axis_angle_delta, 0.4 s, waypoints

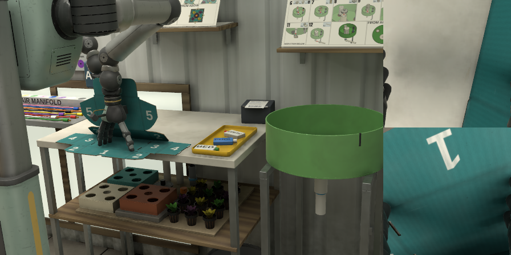R 416 -13 838, -1 -1 -100, 28 96 -1, 126, tips 0 -75 145, 23 74 146, 0 74 147, -23 74 146. L 578 81 879, 4 -34 -94, -99 -14 1, 126, tips 0 82 142, 23 -74 147, 0 -74 147, -23 -74 147. Base. Camera -975 -1035 1371, 85 44 -28, 44 -89 -6

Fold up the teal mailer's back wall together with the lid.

right position: -0.1 -0.1 -1.2; rotation: -0.92 0.38 0.00 4.1; thumb: 0.0 0.0 0.0; index: 0.0 -0.2 0.2; middle: 0.0 -0.1 0.0; ring: 0.0 -0.5 0.2
left position: 2.7 1.9 0.3; rotation: -0.98 -0.16 0.12 16.3; thumb: 0.0 0.3 -0.1
base: 0.1 0.0 0.0
